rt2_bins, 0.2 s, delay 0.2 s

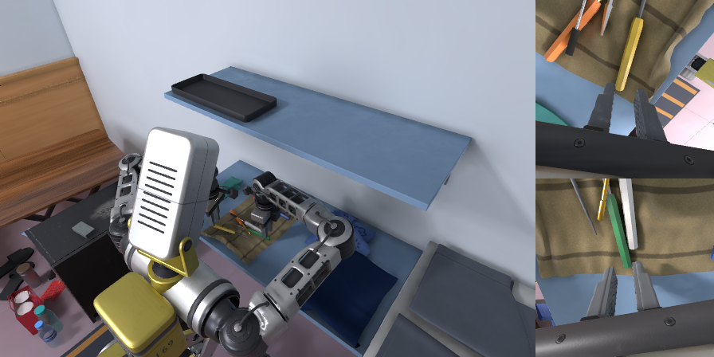R 400 20 48, 0 0 -100, 98 18 0, 21. L 323 199 48, -1 0 -100, -95 -30 1, 24. Base. Camera -152 -477 873, 59 51 -63, 64 -76 -3

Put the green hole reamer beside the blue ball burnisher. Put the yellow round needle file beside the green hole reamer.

0 129 128 122 128 128 128 207 130 128 122 128 126 123 199 128 128 128
